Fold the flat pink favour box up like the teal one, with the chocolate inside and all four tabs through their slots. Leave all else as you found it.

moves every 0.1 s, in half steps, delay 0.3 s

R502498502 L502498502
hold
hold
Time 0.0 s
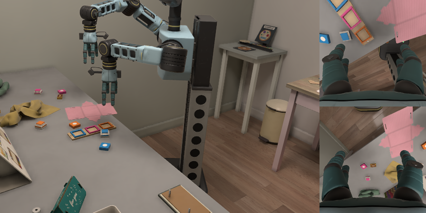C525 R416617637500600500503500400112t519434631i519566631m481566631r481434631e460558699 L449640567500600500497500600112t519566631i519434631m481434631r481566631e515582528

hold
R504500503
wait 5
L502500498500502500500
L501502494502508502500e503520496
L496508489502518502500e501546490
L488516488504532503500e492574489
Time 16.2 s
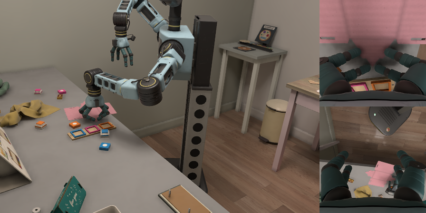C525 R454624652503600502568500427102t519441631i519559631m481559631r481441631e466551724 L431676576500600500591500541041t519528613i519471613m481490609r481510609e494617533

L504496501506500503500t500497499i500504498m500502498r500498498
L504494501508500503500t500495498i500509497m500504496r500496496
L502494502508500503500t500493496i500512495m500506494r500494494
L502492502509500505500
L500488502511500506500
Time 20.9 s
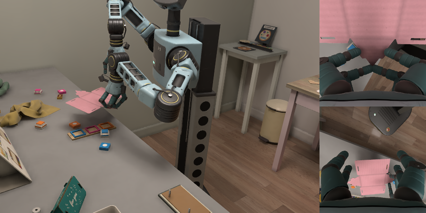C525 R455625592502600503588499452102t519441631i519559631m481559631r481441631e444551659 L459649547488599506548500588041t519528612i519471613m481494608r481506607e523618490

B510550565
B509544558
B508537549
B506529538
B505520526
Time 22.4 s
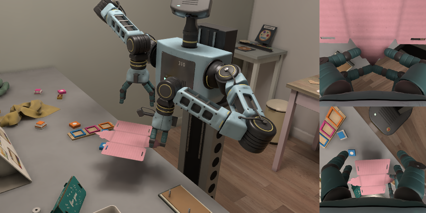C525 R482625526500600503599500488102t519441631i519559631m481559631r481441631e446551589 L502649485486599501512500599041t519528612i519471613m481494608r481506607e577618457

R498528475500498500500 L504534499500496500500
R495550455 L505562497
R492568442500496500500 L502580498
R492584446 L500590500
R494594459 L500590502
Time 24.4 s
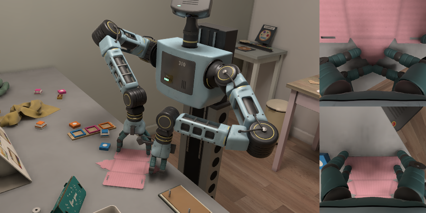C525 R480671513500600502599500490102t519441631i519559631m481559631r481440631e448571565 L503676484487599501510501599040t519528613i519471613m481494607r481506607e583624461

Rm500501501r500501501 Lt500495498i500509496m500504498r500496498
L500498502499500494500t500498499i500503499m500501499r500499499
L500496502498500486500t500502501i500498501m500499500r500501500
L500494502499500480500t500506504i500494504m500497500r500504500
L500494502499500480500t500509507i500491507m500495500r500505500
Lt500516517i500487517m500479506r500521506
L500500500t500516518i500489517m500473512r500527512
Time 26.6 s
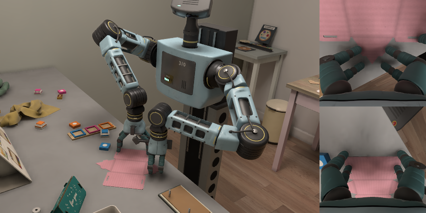C525 R480671513500600502599500490102t519441631i519559631m481559631r481441631e448571564 L503674484500600500510500599044t519531621i519471621m481475616r481525617e575626460

L500496500m500489504
Li500495498
hold
hold
hold
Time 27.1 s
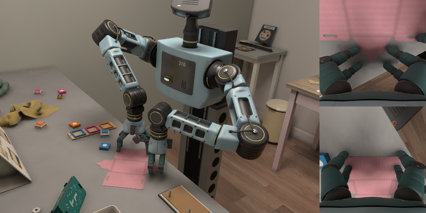C525 R480671513500600502599500490102t519441631i519559631m481559631r481441631e448571565 L503673484500600500510500599056t519537619i519464619m481465619r481535618e575626460

hold
L500502500
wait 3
L512494498500500498500t500492494i500508493m500508493r500491493
L525490498499500496500t500494497i500503499m500504499r500497499
Rm500500499 L535496497t500496499i500506499m500506499r500494499
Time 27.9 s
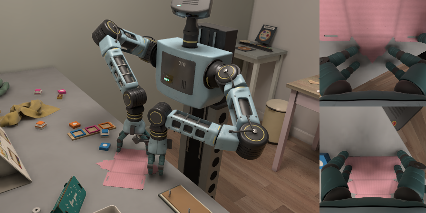C525 R480671513500600502599500490102t519441631i519559631m481559631r481441631e448571565 L503673484500600500510500599057t519537619i519464619m481463619r481537619e575626460

L533506497t500496496i500505496m500505496r500495496
L525514498m500504495r500495495
L512516500m500503495
Rm500500501 L504516501t500498497i500502497m500502497r500498497
L500516500t500498498i500502497m500502497
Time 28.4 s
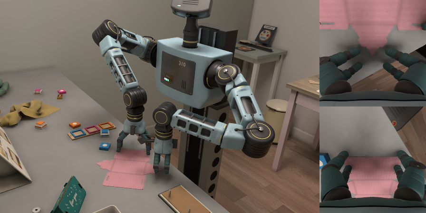C525 R480671513500600502599500490102t519441631i519559631m481559630r481441631e448571564 L509673483502600499510501599040t519528613i519472614m481472614r481528613e580624460

L500516500t500498499i500502499m500503499r500497499
Rm500500501 L500514502t500496498i500506497m500507497r500493497
L500510502t500501500i500500499m500500499r500499499
Lt500501500
Lr500504501
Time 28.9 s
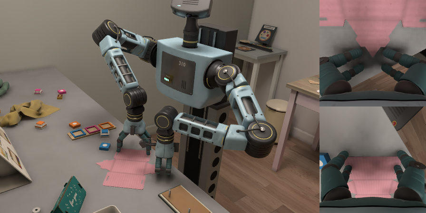C525 R480671513500600502599500490102t519441631i519559631m481559631r481441631e448571564 L510676483502600499510501599033t519524609i519475610m481476610r481524610e581624460

Lt500503502i500497501
Lm500498501r500504501
Lt500496502i500504501m500505501r500496501
Lt500495501i500505500m500505500
Lr500495500
Lt500495500i500505500m500505500r500495500
Lt500495500i500505500m500505500r500495500
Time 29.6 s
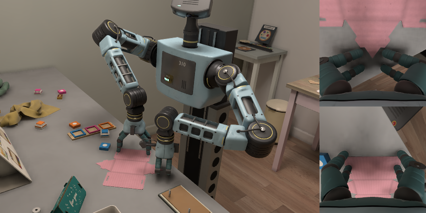C525 R480671513500600502599500490102t519441631i519559631m481559631r481441631e448571564 L510677484501600500510500599027t519521609i519478609m481478609r481522609e581624460

Lm500505500r500495500
Lt500496500i500504500m500505500r500495500
Lt500496501i500504501m500505501r500496501
Lt500500501i500499501m500505501r500496501
Lt500502501m500505501r500496501
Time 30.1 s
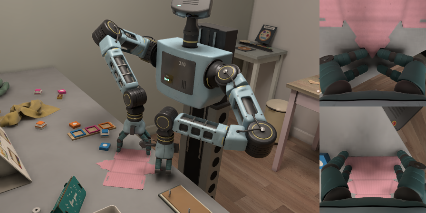C525 R480671513500600502599500490102t519441631i519559631m481559631r481441631e448571564 L510677483502600499510501599013t519514608i519485608m481485609r481514608e581625460

Lm500505500r500495500
Lm500505500r500495500
Lm500505500r500495500
Lm500504500r500495500
Lt500499500i500502500m500502499r500498499
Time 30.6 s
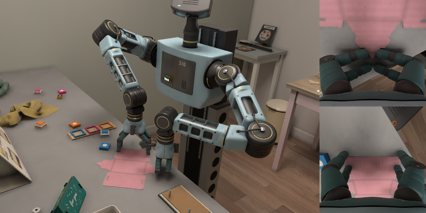C525 R480671513500600502599500490102t519441631i519559631m481559631r481441631e448571564 L510677483502600499510501599013t519514608i519485608m481492609r481509609e581625460

Lt500497499i500506498m500504497r500496497
Lt500495497i500508495m500507494r500494494
L500498500502500502500i500508496r500494495
L500492500502502502500m500506495
L500484500t500496499i500506497m500505497r500496497
L498476502t500497499i500504498m500502498r500498498
L493468503500500502500m500503498r500497498
L488462502
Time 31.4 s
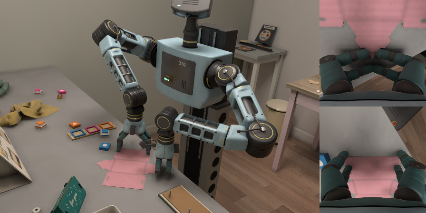C525 R480671513500600502599500490102t519441631i519559631m481559631r481441631e448571565 L510676483501600500511500599011t519514608i519486608m481495608r481506608e582624460

L477456503i500503499m500502499r500498499
L469456503
L455466505t500498499
L446480508r500497499
L440498507501500506500t500499500
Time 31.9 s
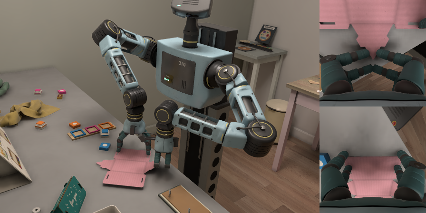C525 R480671513500600502599500490102t519441631i519559631m481559631r481441631e448571565 L506668484500600500511500599009t519513608i519487608m481494608r481507608e578623459

L440512507501500510500i500503499m500504498r500496498
L444524508502500514500t500498499m500505497r500495497
L448530506502500516500t500498499i500503499
L459536506502500516500t500497498i500503498m500506496r500494496
L467536503500500514500i500503498m500507496r500493496
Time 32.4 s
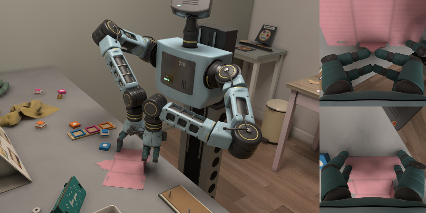C525 R480671513500600502599500490102t519441631i519559631m481559631r481441631e448571565 L493667485495600501511500599005t519511608i519490607m481494608r481506608e567626460

L477532503500500512500t500498499i500503498m500508495r500492495
L484528502t500498500i500503499
L490520501499500506500t500498500m500509494
L494516501i500502499r500491494
Lt500501502i500498502m500505498r500495498
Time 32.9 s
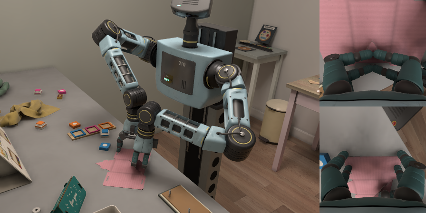C525 R480671513500600502599500490102t519441631i519559631m481559631r481441631e448571565 L486675486486599501511500599000t519508606i519493605m481495609r481506609e566630461

Lt500502502m500502499r500497499
Li500498502r500498499
Lt500499500i500501500m500504498r500496498
R500500500500500500500 L500500500500500500500t500497498i500504498m500506496r500494496
Li500505497m500506495r500494495
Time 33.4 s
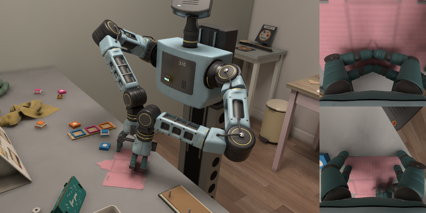C525 R480671513500600502599500490102t519441631i519559631m481559631r481441631e448571564 L485676486485599501511501599000t519508608i519492607m481495608r481506608e566630462

Rr500501500
Lt500498499m500505495
Rr500501500 Lr500495495
Lt500499499i500501499m500503497r500497497
Lt500501501i500498501m500502499r500498499
R502506502502500500500 L500502502t500499499i500501499m500505497r500495497
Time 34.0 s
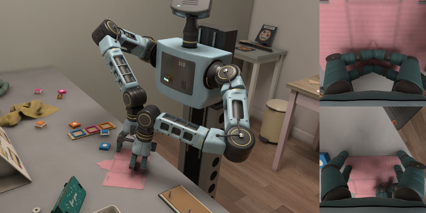C525 R480671513500600502599500490102t519441631i519559631m481559631r481441631e448571565 L485676486485599501511501599000t519507607i519494606m481494607r481506607e566630462

R501512504504500499500 L499504504502500500500t500498499i500503498m500507496r500493496
Lt500498498
Lm500508496r500492496
Rr500502501 L500504502
hold
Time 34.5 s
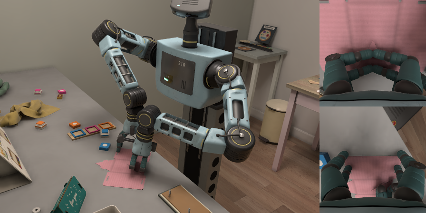C525 R480671513501600502599500489102t519441631i519559631m481559631r481440631e448571564 L485676486485599501511500599000t519507607i519494606m481494607r481505607e566630462

L500504502500500502500r500492496
Lm500509495
Rr500503502 Lm500508495
Lt500501501i500499501m500505498r500496498
L498506502t500502502i500497502m500502500r500499500
Rm500500499 L494506501m500501500
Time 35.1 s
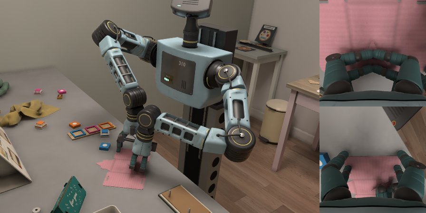C525 R480671513501600502599500489102t519441631i519559631m481559631r481440631e448571564 L485676486484599501511500599000t519507607i519494606m481494608r481505608e566630462

Lt500501500m500502499r500499499
Lt500498498i500502498m500505497r500495497
Rm500501500r500504501 Lt500497498i500505497m500508496r500493496
L495504503t500497498i500505496r500492496
R499512504 L500496502
Rm500501501r500504501 L504486501i500503498m500508496
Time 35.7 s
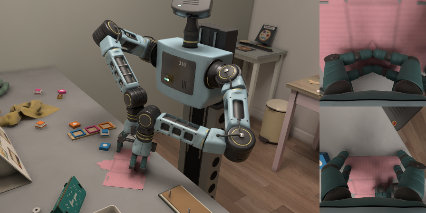C525 R481671513500600502599500489102t519441631i519559631m481559630r481440631e448571564 L485676486484599501511500599000t519507607i519494606m481495607r481505607e566630462

L514470500500500498500
Rr500504501 L527458498499500494500r500492495
L539450498499500490500
Rm500500501 L547448497498500488500t500499500i500502499m500507495r500493495
L547446495499500490500t500502502i500497502m500502499r500498499
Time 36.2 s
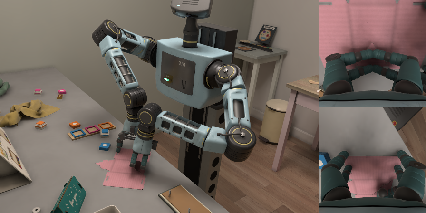C525 R480671513500600502599500489102t519441631i519559631m481560631r481441631e448571564 L488671486486599501511500599000t519506606i519494606m481495609r481505609e567628461

L539448496499500490500
L514458498499500492500
L488472502499500492500t500499499i500501499m500504496r500496496
L467494505499500490500t500497498i500505497m500507494r500493494e448488496
L461516506500500486500t500497497i500505496e442484497
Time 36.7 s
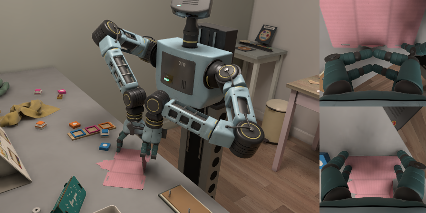C525 R480671513501600502599500489102t519441631i519559631m481559631r481441631e448571565 L496660485492600501511500599000t519508608i519492608m481494609r481506609e570623459

Rm500499500 L471532504498500486500t500497498m500506494e452482499
L490538502498500486500t500500501i500499500m500503497r500497497e467492501
L506532501498500490500t500502502i500497502m500500499r500500499
Rr500504502 L516520498m500500499
L518508499t500501500i500499501
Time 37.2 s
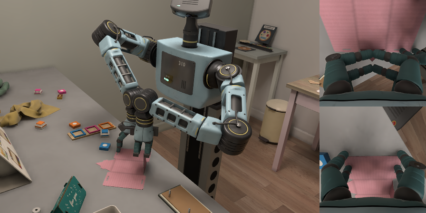C525 R480671513500600502599500489102t519441631i519559631m481559631r481441631e448571564 L490664485502600500511500599000t519506607i519494606m481494608r481506608e559621458

L518500499t500498498i500503498m500504496r500496496
L514496500t500496497i500506496m500506495r500494495
L510498499t500497498
Li500503498m500504497r500496497
L502500500t500502502i500497502m500499501r500501501
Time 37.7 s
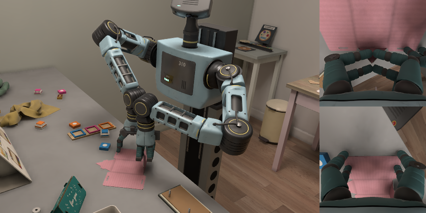C525 R480671513500600502599500489102t519441631i519559631m481559631r481440631e448571564 L494666485504600499511500599000t519506607i519494606m481494607r481506607e562621458

Rr500505501
Lt500502501m500499500r500501500
Lt500499499i500501499m500502498r500498498
Lt500497498i500505497m500505496r500495496
Rr500505502 L502500502t500497497i500506496m500506495r500494495
L504500501m500505496r500495496
L506500501t500501500i500500499m500501499r500499499
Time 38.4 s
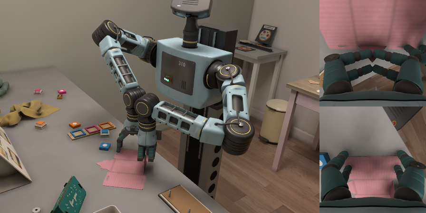C525 R480671513500600502599500489102t519441631i519559631m481559631r481441631e448571564 L494666485505600499511500599000t519507607i519493607m481493607r481506607e562621458

Lt500502502i500497502m500499501r500502501
Lm500500501r500500501
Lt500498499i500502499m500505498r500495498
Rr500506502 Lt500499501i500500502m500498502r500502502
Lt500496501i500503502m500500502r500500502
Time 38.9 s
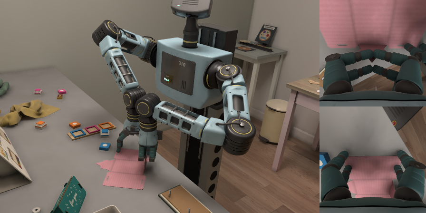C525 R480671513500600502599500489102t519441631i519559631m481559631r481441631e448571564 L495666485505600499511500599000t519507608i519493608m481493608r481507608e563620458

Lt500501501i500499501m500498501r500502501
L500498500t500499499i500502498m500502498r500498498
Rm500499501 L496482501500500502500t500503499i500499499m500499499r500501499
L488464502501500504500t500510501i500490501m500490501r500510501
L460456494501500506500t500514501i500483502m500483502r500517502
L430460483501500508500t500516501i500483501m500483501r500517501
Rr500506501 L402480481m500489500r500511500
L385502487
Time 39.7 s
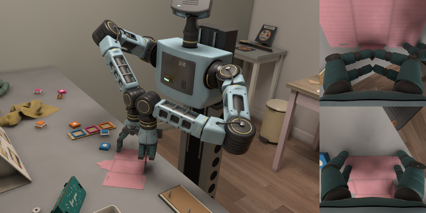C525 R480671513500600502599500489102t519441631i519559631m481559631r481441631e448571564 L493661485502600500511500599013t519515609i519486609m481486609r481514609e561619457

L379518500i500498500m500498500r500502500
L379528510
L386532519
Rm500498501 L397534525
L410536531499502506500
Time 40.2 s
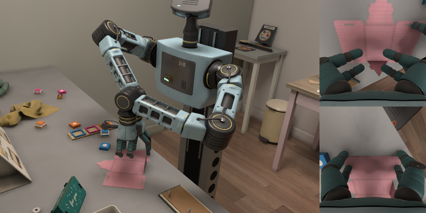C525 R480671513500600502599500489102t519441631i519559631m481560631r481441631e448571564 L471660482501600501511499599034t519525610i519475610m481475610r481525610e541618463

L420538535
Rr500505502 L441544532499500506500
L460548522
Rm500497500 L480544513
L491536505
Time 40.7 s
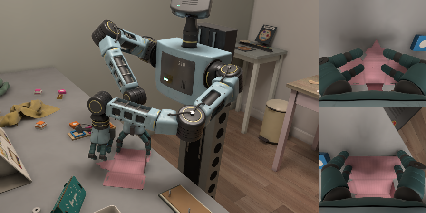C525 R480671513500600502599500489102t519441631i519559631m481560631r481441631e448571564 L449669489500600501511499599034t519525610i519475610m481475610r481525610e524619474

L498524502
Rm500497501r500506502 L500518500
hold
L500506500
hold
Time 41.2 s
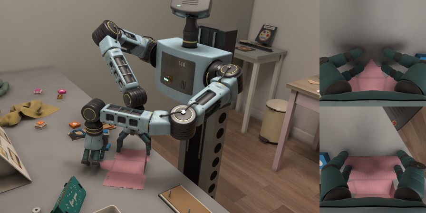C525 R480671513500600502599500489102t519441631i519559631m481559630r481441631e448571564 L446676490499600500511500599034t519525610i519475610m481475610r481525610e522621477

hold
Lt500496499i500504499m500505500r500495500
hold
Rm500497502 Lt500495500i500505500m500505500r500495500
Lt500495500i500505500m500505500r500495500
Lt500495500i500505500m500505500r500495500
Rr500506502 Lt500495500i500505500
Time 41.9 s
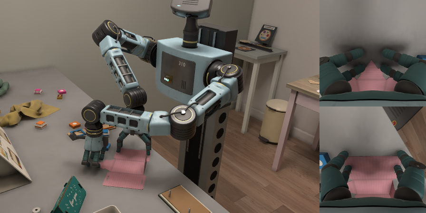C525 R480671513500600502599500489102t519441631i519559631m481559631r481441631e448571564 L446677490498600500511500599027t519522609i519478609m481479609r481521609e522621477

Lt500495500i500505500m500504501r500496501
Lt500495500i500505500m500504501r500496501
Lt500495500i500505500m500499501r500496501
Lt500495500i500505500r500496500
Lt500495500i500505500r500495500
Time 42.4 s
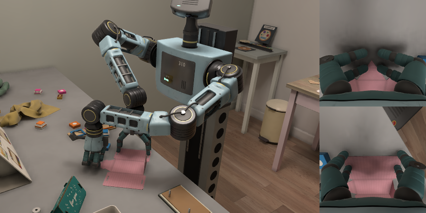C525 R480671513500600502599500489102t519441631i519559631m481559631r481441631e448571564 L446677490498600500511500599014t519515609i519484609m481483609r481516608e522621477

Lt500495500i500505500
Lt500495500i500505500r500496501
Rm500496501 Lt500496500i500505500r500495500
Li500504500
Rm500496500r500507502 Lr500495500
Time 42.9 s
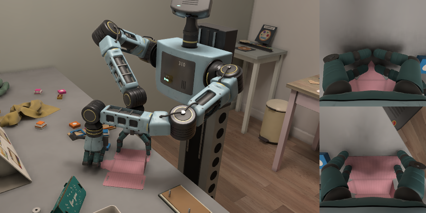C525 R480671513500600502599500489102t519441631i519559631m481559631r481441631e448571564 L446677491498600500511500599000t519507609i519492609m481483609r481511609e522621477

L500502498t500499499i500501499m500501500r500499499
L500498498500502498500t500498498i500503497m500503498r500497498
L502492498
R499512504504500499500 L502484498498500498500
Rm500496502 L504474499t500498499m500503499
R501512504 L509466497
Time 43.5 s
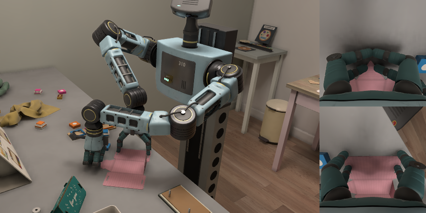C525 R480671513500600502599500490102t519441631i519559631m481559630r481441631e448571564 L446676491499600500511500599000t519505609i519493609m481483609r481510610e521621477

L517458496
L527456496
Rm500495502 L537458493t500499498i500502498
L550470493
L555484494501500496500t500499499
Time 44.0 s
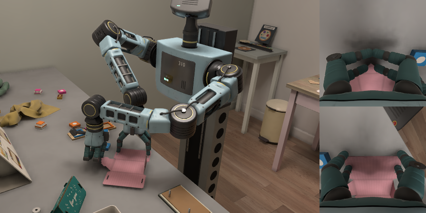C525 R480671513500600502599500490102t519441631i519559631m481560631r481441631e448571564 L448669490499600499511501599000t519505609i519493609m481483609r481510610e523618474

Rm500495502r500506502 L562500493501500490500t500499499
L560514493500500486500e530518486
Rm500495502 L555528494498500484500e524518491
Rm500495501 L549534495498500484500e517518496
Rr500506501 L541538496498500484500
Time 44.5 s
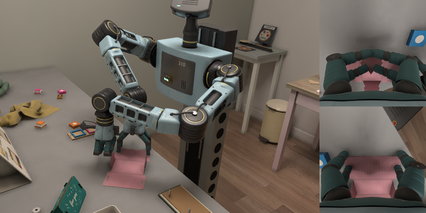C525 R480671513500600502599500490102t519441631i519559631m481559631r481441631e448571564 L460666489503600499511500599000t519506609i519493609m481485608r481507608e531619468

L531536497500500488500i500501499
Rm500495501 L521532497499500490500t500499499
L514526498
L510518499499500496500
L506512501
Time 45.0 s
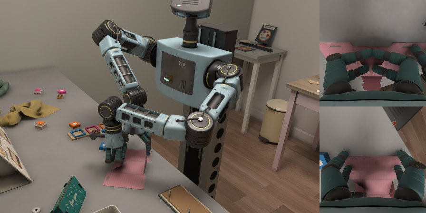C525 R480671513500600502599500490102t519441631i519559631m481559631r481441631e448571564 L468673488513599499511500599000t519506609i519493609m481486608r481507608e535623467

Rr500507502
Rm500494502 Lt500498499i500504498m500502499r500498499
Lt500496498i500507496m500505497r500495497
Lt500495497i500508495r500495496
Lm500504497
Li500507496r500498499
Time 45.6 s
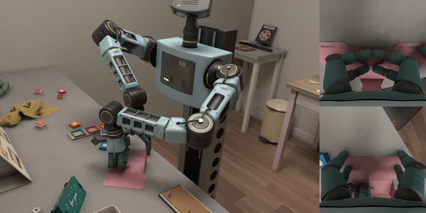C525 R480671513500600502599500490102t519441631i519559631m481559631r481441631e448571564 L470676488515599498511500599000t519505607i519493607m481487607r481505607e535623468

Lm500501499
Lt500495498i500508496
Rr500507503
hold
Rm500494502
hold
Lm500502499
Rm500494502
Rr500508502
hold
Rr500508501
L500506498
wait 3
